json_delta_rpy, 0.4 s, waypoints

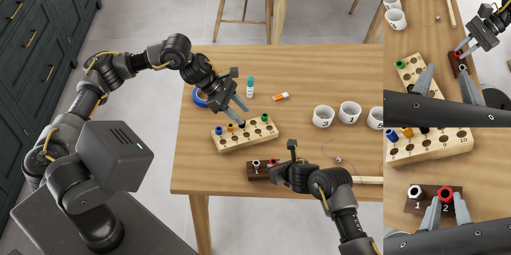R 596 -32 48, 34 60 -72, 87 -49 0, 23. L 603 110 195, 23 -67 -71, -95 -32 -1, 44. Camera 2 -309 1050, 42 46 -78, 67 -74 -8

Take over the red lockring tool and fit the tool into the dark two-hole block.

{"right": {"position": {"x": 0.4, "y": 1.0, "z": -4.1}, "rotation": {"roll": -1.9, "pitch": 0.9, "yaw": -0.1}, "grip": 0.00}, "left": {"position": {"x": -0.1, "y": -0.3, "z": 0.1}}}
